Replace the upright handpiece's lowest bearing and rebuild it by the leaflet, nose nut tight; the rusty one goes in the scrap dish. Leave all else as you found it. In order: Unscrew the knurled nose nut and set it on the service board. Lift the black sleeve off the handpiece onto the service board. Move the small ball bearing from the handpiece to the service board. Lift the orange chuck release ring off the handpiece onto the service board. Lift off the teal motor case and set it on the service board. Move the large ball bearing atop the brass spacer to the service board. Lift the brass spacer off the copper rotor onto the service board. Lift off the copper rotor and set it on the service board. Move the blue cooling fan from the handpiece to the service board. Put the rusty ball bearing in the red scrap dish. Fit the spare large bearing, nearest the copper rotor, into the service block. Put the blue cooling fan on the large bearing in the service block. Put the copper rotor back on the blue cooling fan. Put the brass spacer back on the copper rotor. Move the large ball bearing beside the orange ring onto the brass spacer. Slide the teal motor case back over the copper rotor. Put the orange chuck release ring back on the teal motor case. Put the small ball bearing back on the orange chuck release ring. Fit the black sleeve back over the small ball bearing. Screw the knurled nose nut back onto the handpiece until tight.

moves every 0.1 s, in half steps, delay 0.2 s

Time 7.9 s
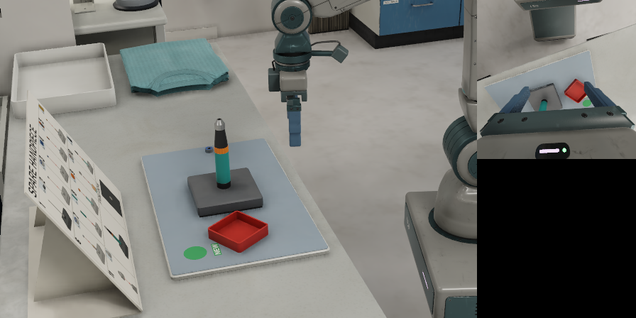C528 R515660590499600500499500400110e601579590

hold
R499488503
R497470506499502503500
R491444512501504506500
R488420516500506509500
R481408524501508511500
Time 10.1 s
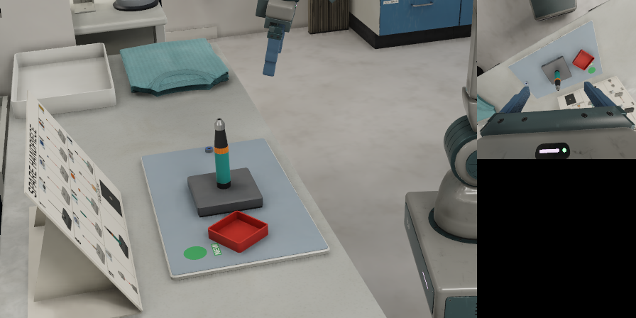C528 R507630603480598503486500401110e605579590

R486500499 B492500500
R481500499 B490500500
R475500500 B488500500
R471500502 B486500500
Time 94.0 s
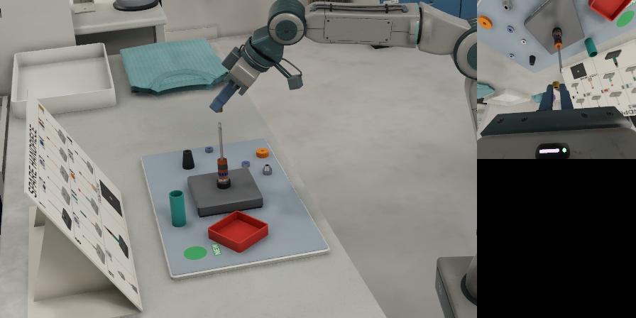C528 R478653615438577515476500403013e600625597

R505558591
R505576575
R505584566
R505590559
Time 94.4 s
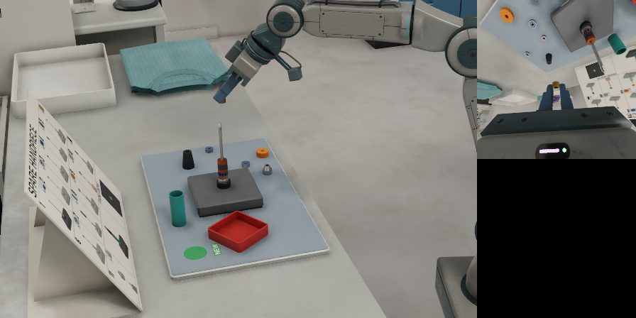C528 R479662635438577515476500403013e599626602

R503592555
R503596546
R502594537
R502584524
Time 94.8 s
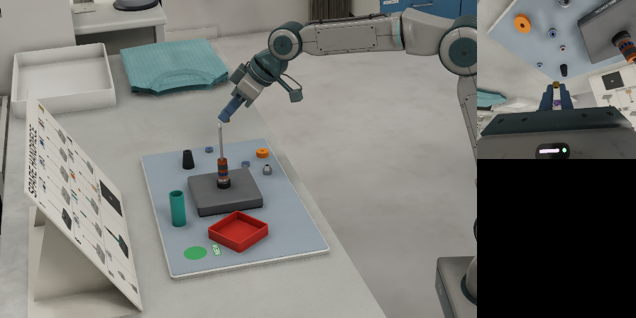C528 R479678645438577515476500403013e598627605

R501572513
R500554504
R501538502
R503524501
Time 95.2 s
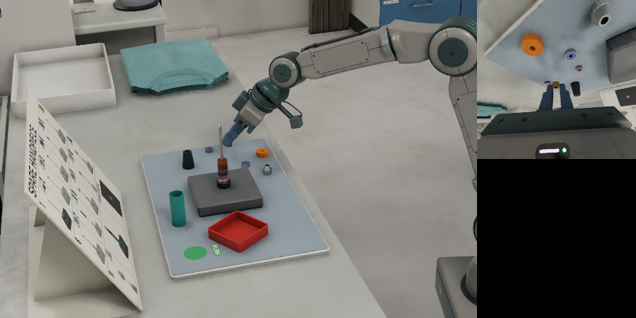C528 R479696651438577515476500403013e594628609

R502518499
R500510500
hold
hold
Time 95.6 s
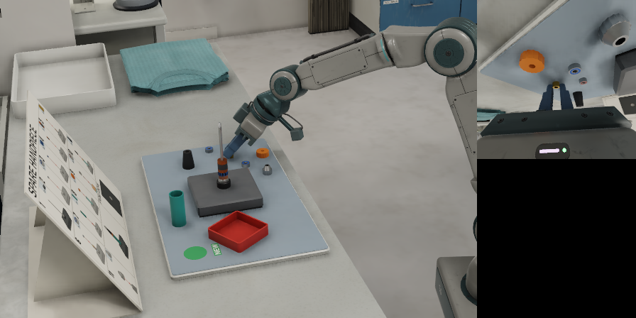C528 R480702651438577516476500403013e593629610

R500502500500500500513
hold
hold
hold
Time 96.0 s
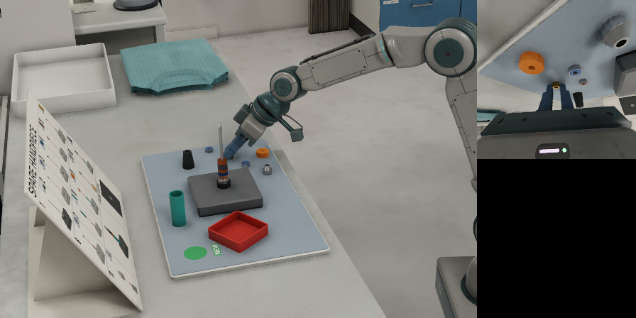C528 R479703651438577516476500403026e593629610

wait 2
R503482498
R507462492
R515438473
R519430455500500500508
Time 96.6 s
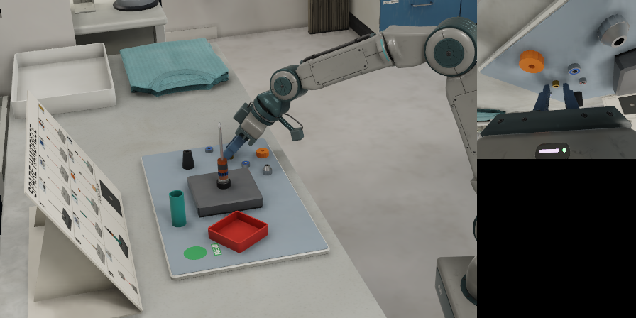C528 R480701651438577516476500403026e593629610

R521434431
R520448416
R518460405
R518464405
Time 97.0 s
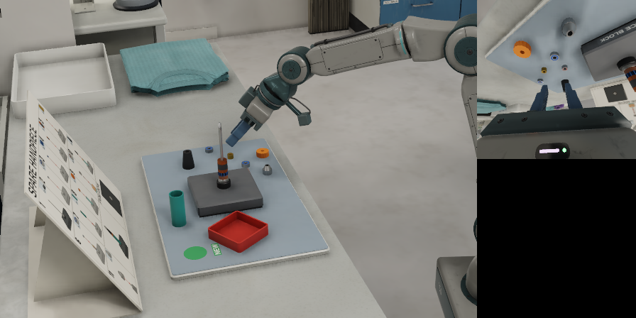C528 R484688640437576516476500403034e600626603

R517466403
R516466404
R504466409
R489470419
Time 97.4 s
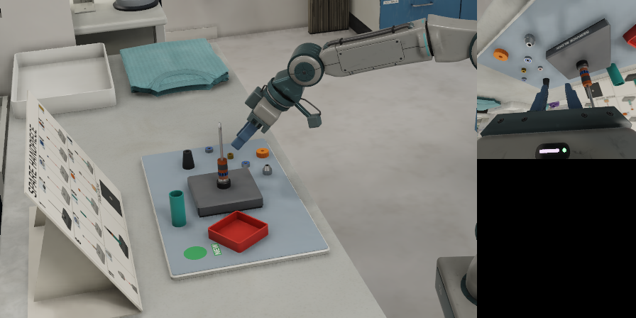C528 R488680620437576516476500403034e609623594

R467478449
R454490482
R455498502
R470500503500500500500
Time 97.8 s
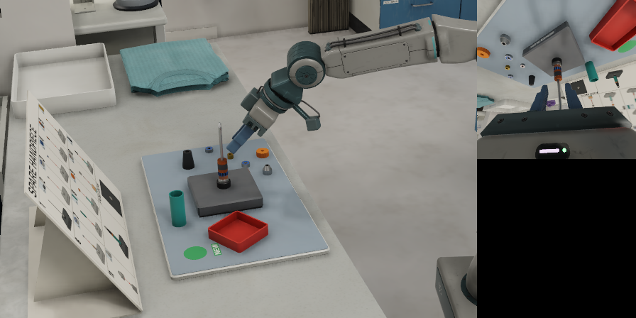C528 R484674607437576516475500403034e610623592

R486498503
R495500503
hold
hold
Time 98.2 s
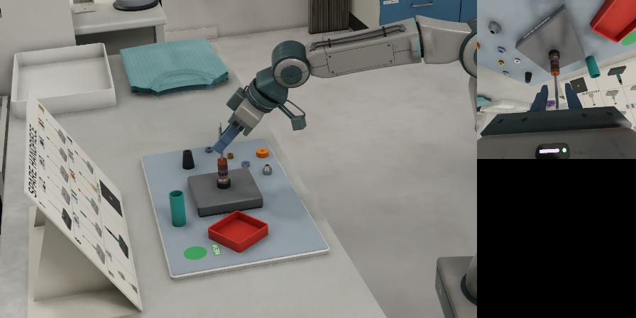C528 R479674607438577516475500403034e603624594

R498518501
R497538502
R496550500
R496546500
R498538501
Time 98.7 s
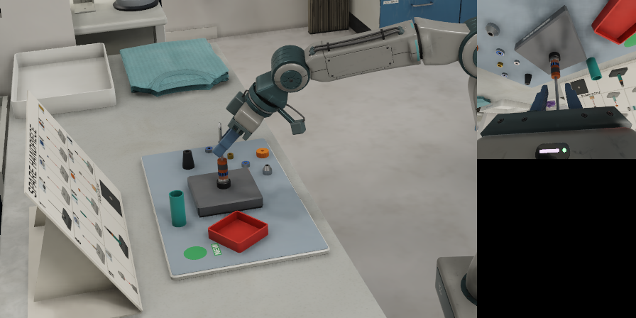C528 R478678608438577516475500403034e602624594

R498528501
R500514500
hold
hold
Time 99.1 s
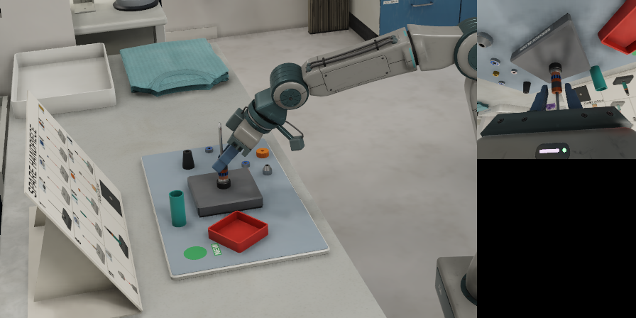C528 R478686608437576516475500403034e600625595

R500500500500500500466
hold
hold
hold
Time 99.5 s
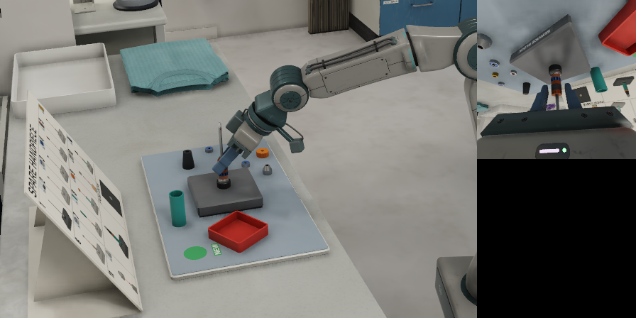C528 R477687608437576516475500403019e600625595

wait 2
R500484500
R500464500
R500440500
R500426500
R500420500
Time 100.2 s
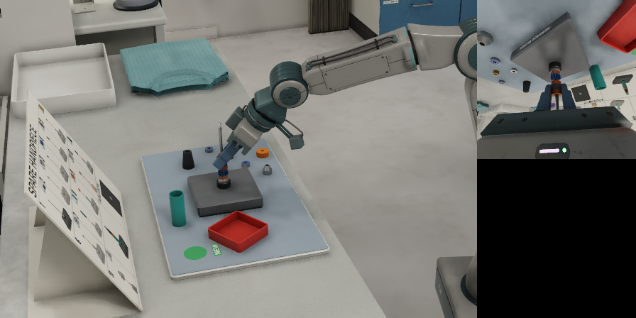C528 R478682608438577516475500403019e601625595

R500418500
R498418501
R498420505
R491432530e481506520
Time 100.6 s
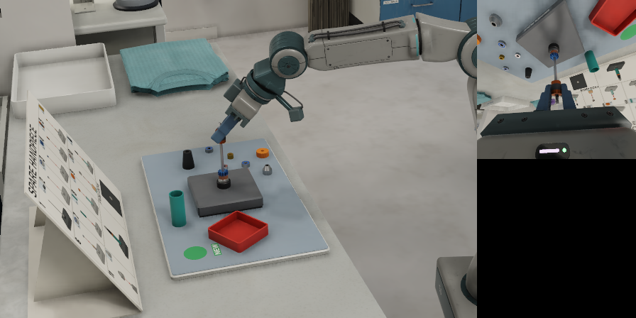C528 R478668608438577516475500403019e602624594

R484450562
R477488591
R476524598
R478560592
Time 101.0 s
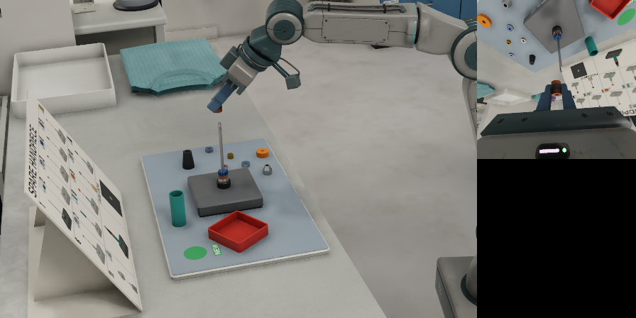C528 R476654614438577516475500403019e599626598

R482582579
R486596565
R488600557
R489604550
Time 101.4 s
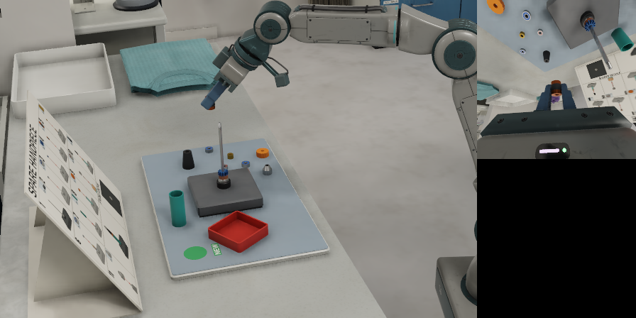C528 R471664632438577516476500403019e593628604

R492604543
R494598531
R497586520
R499566507
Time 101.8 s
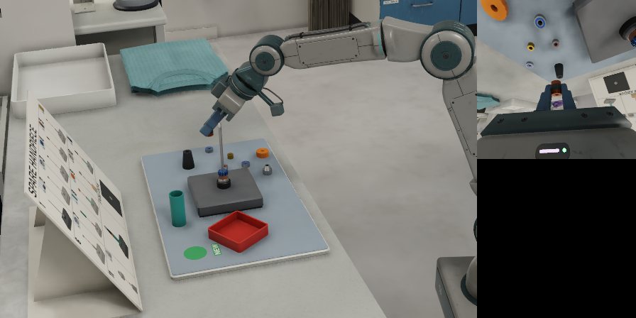C528 R469685643438577516475500403019e590630610

R502546503
R502530499
R500520500
R500510500
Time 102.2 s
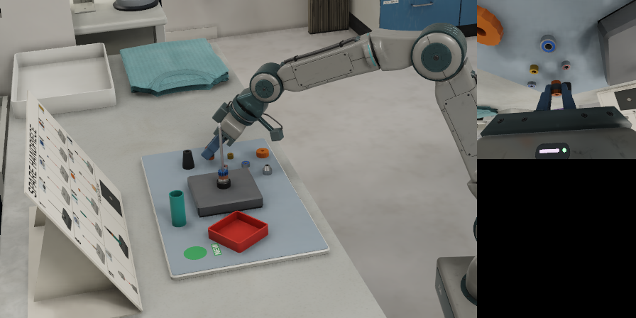C528 R469700645438577516475500403019e587632612

R500502500
R500502500
hold
R500502500500500500513
hold
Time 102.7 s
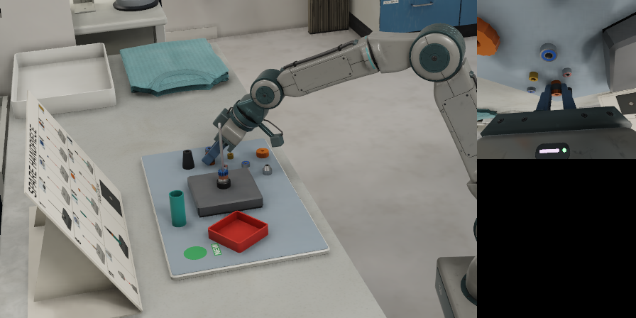C528 R469702645437576516476500403019e586632612

hold
hold
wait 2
R505480497
R514456492
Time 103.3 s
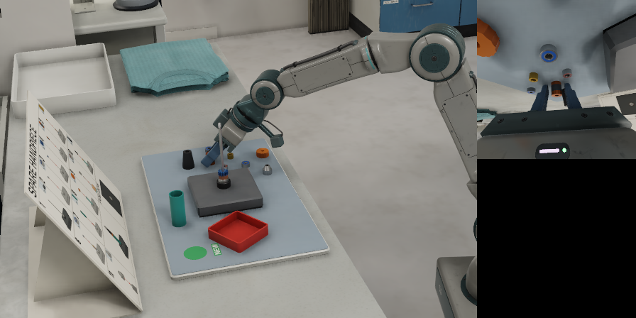C528 R469702645437576516476500403032e586632613

R530432479
R544424464499500498503
R560426448
R568438437
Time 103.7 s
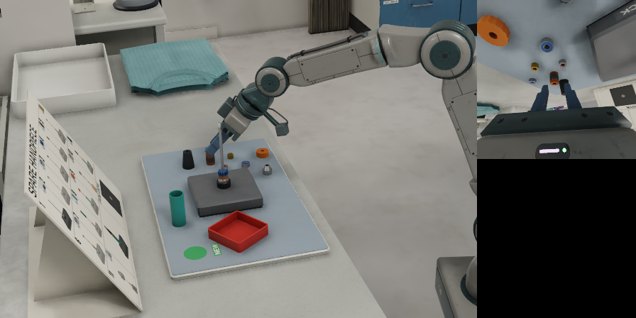C528 R473693643437576516475500403033e590630610

R571448431
R568452425
R555462414
R533474404
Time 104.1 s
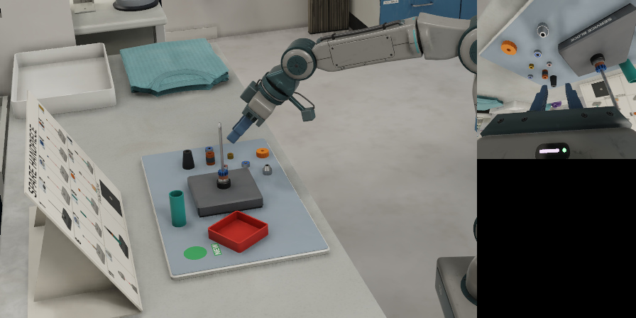C528 R487680630438577516475500403035e605624599

R500492404
R470504414
R444510449
R437504485
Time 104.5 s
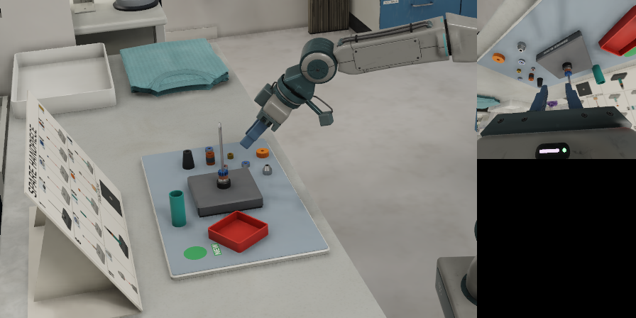C528 R490676609438577516475500403035e614623590

R447502507
R465500508
R484498504
R495500503
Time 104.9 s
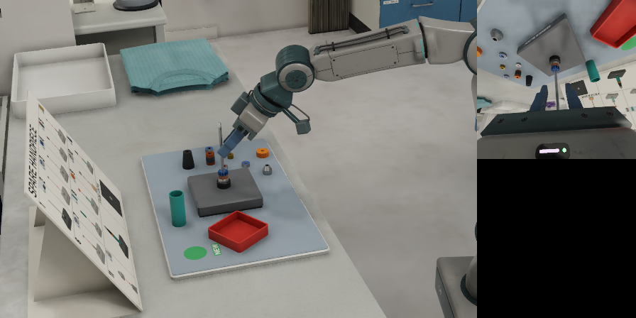C528 R480677607438577516475500403035e605624595

hold
hold
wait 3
R498518501
R494538501
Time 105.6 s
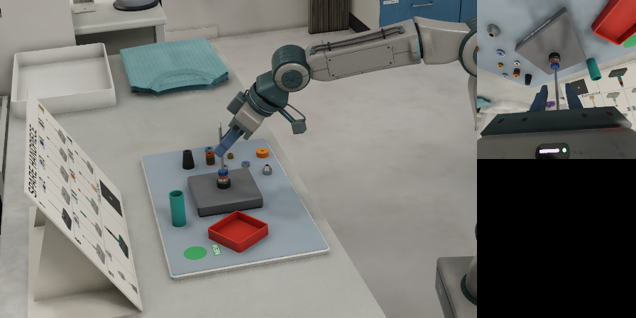C528 R479677608438577516475500403035e603624596

R492548502
R496546500
R498538501
R500528500
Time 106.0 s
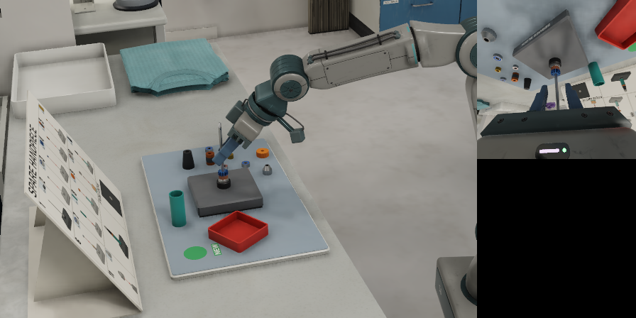C528 R478683608438577516475500403035e601625596

R500514500
hold
hold
R500500500500500500465
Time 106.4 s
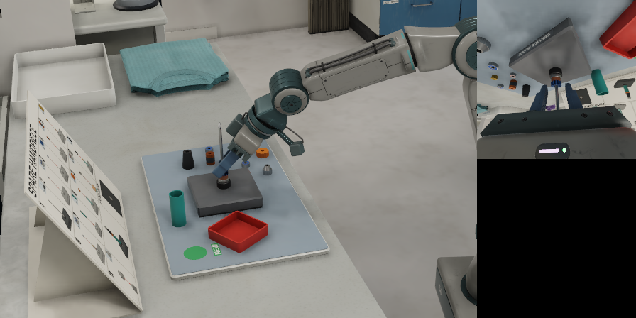C528 R478689608438577515475500403035e600625597

hold
hold
hold
hold
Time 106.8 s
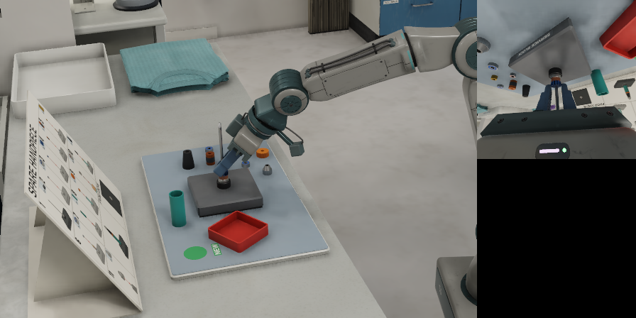C528 R477689608438577515475500403019e600625597

hold
R500482500
R500460500
R501436502
R498424501
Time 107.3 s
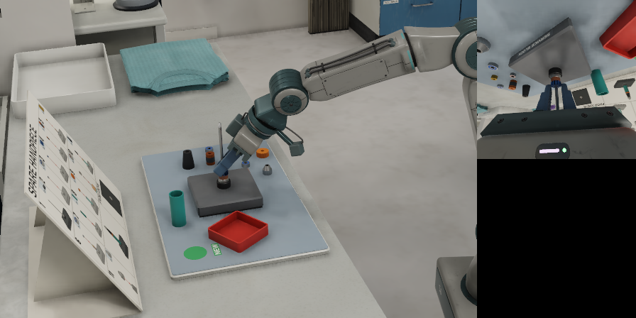C528 R477688608438577515476500403019e600625597

R500414500
R500412500e503500505
R500414500
R499418507
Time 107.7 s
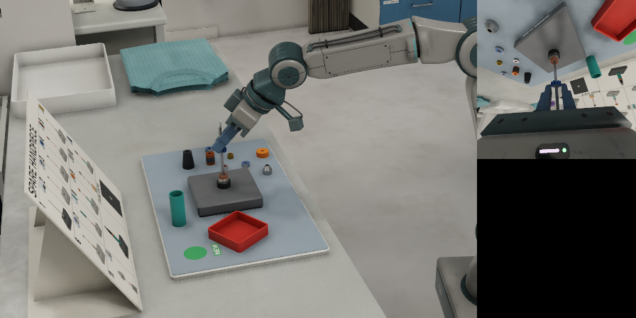C528 R477673608438577515475499403019e602625596

R505428529
R511442560
R515470585
R519498599
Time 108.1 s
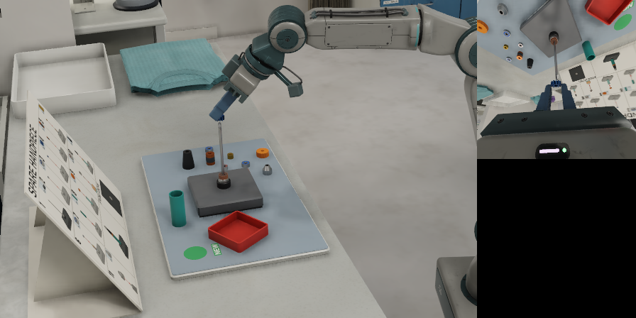C528 R478656610438577515475500403019e601625597

R519520604
R521532603
R518548595
R517560589
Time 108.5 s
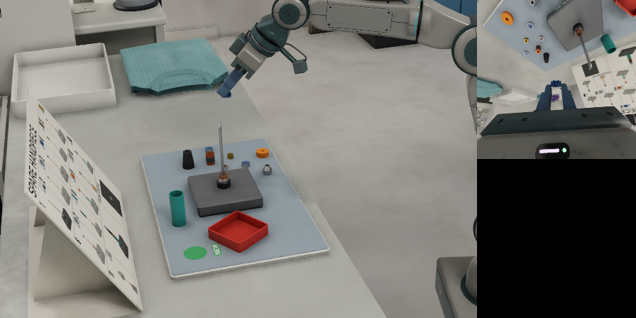C528 R481654629438577515475500403019e602625601

R517572580
R516580574
R514584570
R514584566
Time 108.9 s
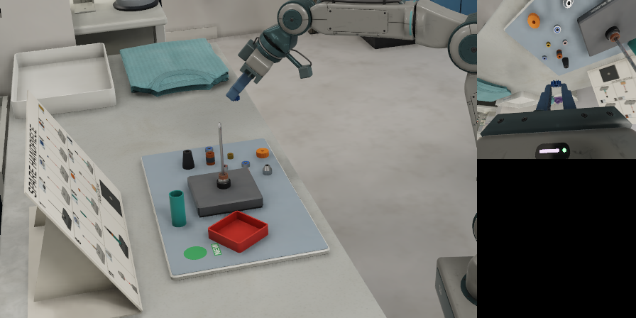C528 R485666647438577515476500403019e603626605

R511588558
R510590547
R506584531
R505570518
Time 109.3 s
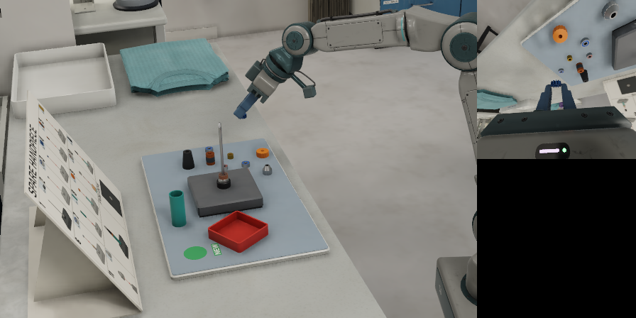C528 R488686662438577515476500403019e600628613

R504552507e498506522
R502538503
R500526500
R499520498
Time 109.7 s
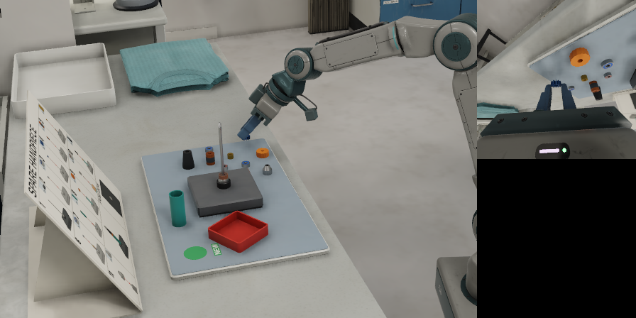C528 R488698666438577516476500403019e599629616

hold
hold
R500504500500500500514
hold
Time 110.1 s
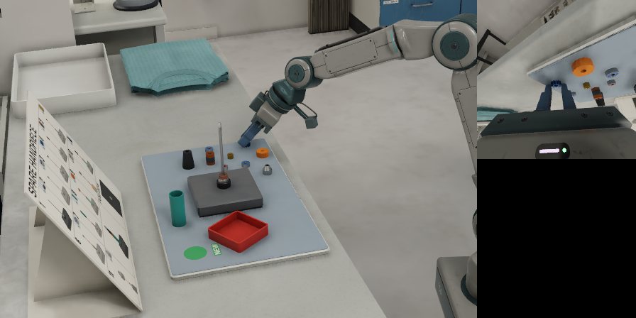C528 R488702666438577516476500403019e599630618

hold
hold
hold
hold
R504480495
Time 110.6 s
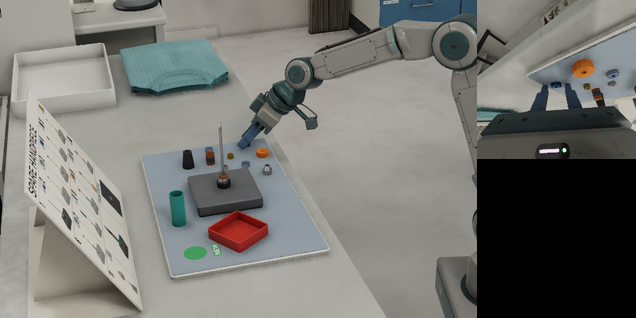C528 R488703666438577516476500403033e599630618

R508460489
R511440471
R510434449
R507442423
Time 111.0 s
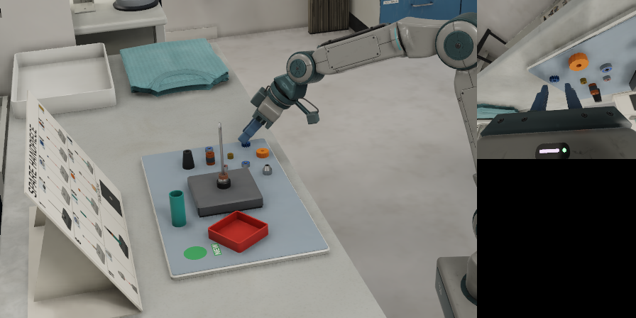C528 R490696663438577516475500403033e601628614

R503460407
R501476399
R500478397
R499480395
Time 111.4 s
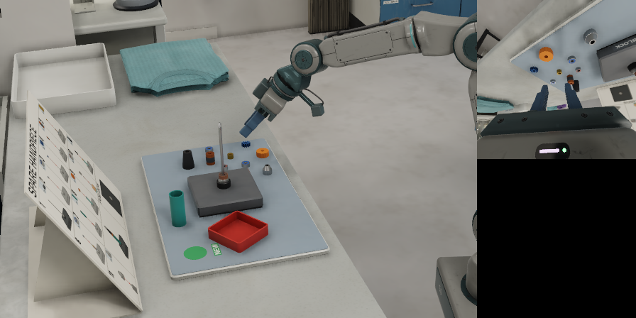C528 R491687648438577516475500403033e606625605

R499480395
R499480395
R498478398
R486480405
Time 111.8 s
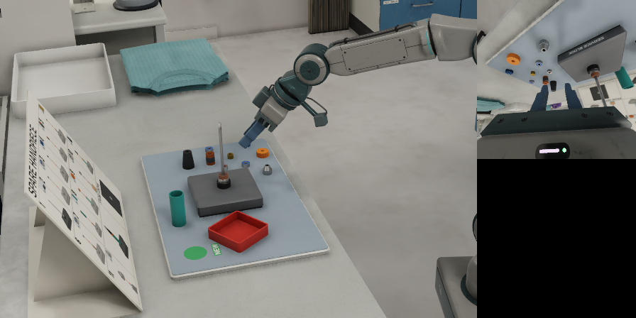C528 R491683626437576516475500403033e611623595

R471484415
R455490447
R447494479
R454498500
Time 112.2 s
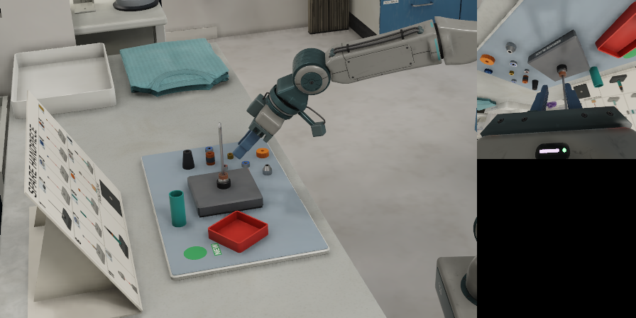C528 R487679608438576516475500403033e612623592

R469500506
R484500504
hold
hold
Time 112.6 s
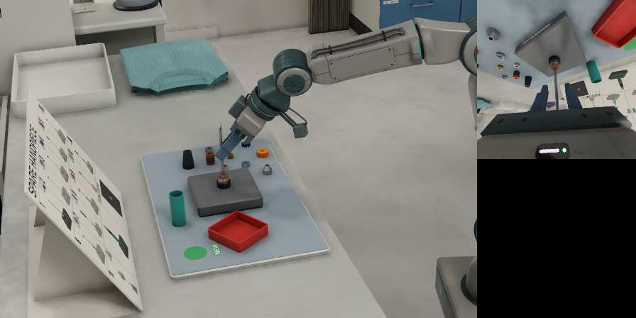C528 R479678607438577516475500403033e603624596

hold
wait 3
R498518501
R498538501
R497550502
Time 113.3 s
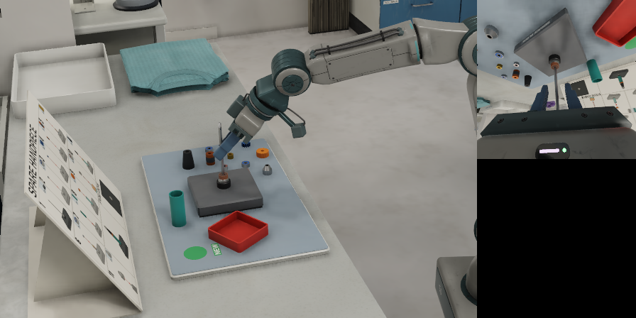C528 R479679607437576516476500403033e603624597

R497546502
R497538502
R499528498
R502514499
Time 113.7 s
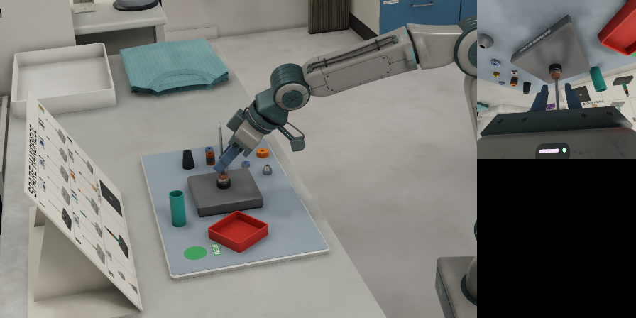C528 R478687608438577516475500403033e601625598

hold
hold
R498500501500500500467
hold
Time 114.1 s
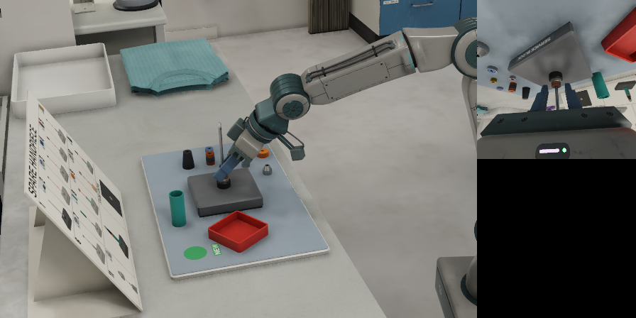C528 R478691608437576516476500403033e600625598

R500500500
hold
hold
hold
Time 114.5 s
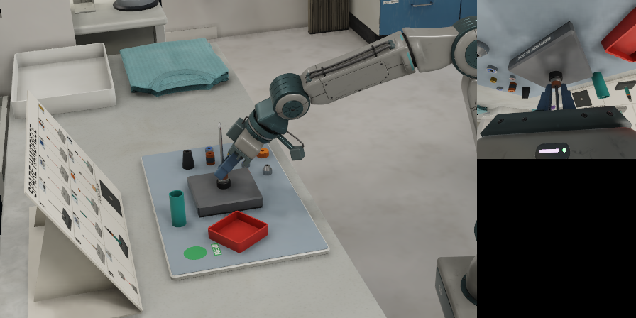C528 R478691608437576516476500403018e600625598

R500478500
R500454500
R500428500
R498418501
R500416500
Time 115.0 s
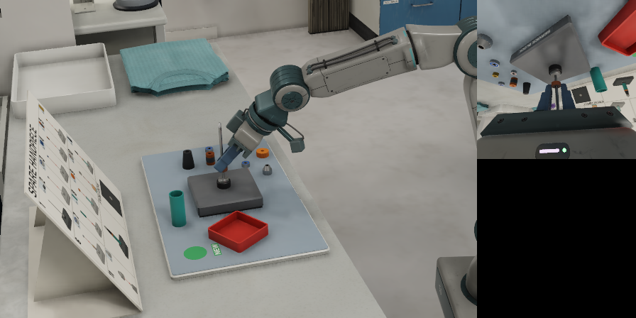C528 R478683608438577516475500403018e601625597

R500426500
R500444500e499502507
R498464501e498502508
R498484501
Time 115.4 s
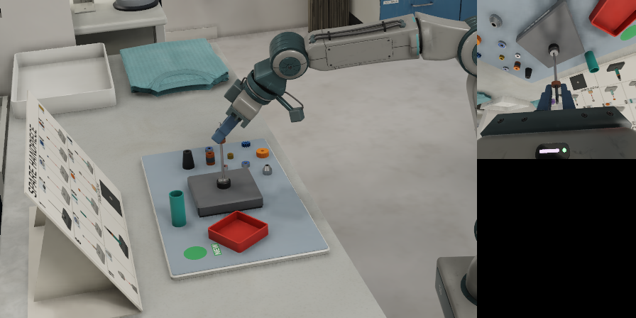C528 R478669608437576516476500403018e602625597

R500492500
hold
hold
R500490500
R500480500
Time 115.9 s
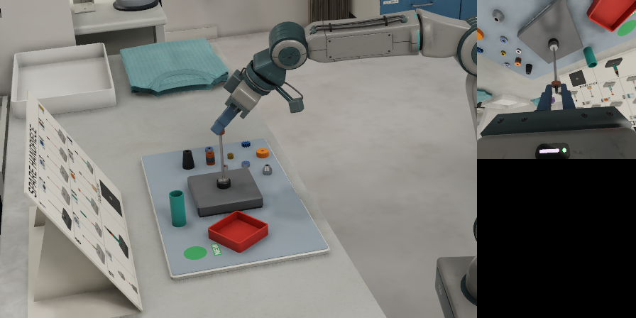C528 R478665608437576516475500403018e602625598

R500464500
R500454496
R504450475
R509454447
